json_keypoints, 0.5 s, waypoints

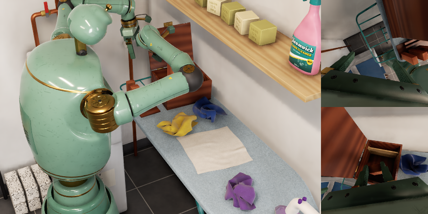R 494 95 1071, 61 27 -75, 41 -91 0, 34. L 418 310 1031, 14 -10 -98, -57 -82 0, 110. Base. Camera -237 -1411 2016, 33 74 -58, 91 -42 -1
{"right": {"points": [421.4, 62.7, 1161.2, 483.3, 119.5, 1071.3, 505.1, 70.3, 1071.4]}, "left": {"points": [400.9, 322.8, 1149.6, 380.9, 257.0, 1031.6, 455.3, 363.6, 1031.3]}, "base": [0.0, 0.0, 0.000]}

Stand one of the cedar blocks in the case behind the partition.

{"right": {"points": [546.6, 134.8, 1155.7, 627.6, 161.5, 1069.4, 626.2, 125.8, 1064.5]}, "left": {"points": [401.0, 323.0, 1149.4, 381.0, 257.1, 1031.6, 455.4, 363.7, 1031.1]}, "base": [0.2, -0.1, 0.000]}
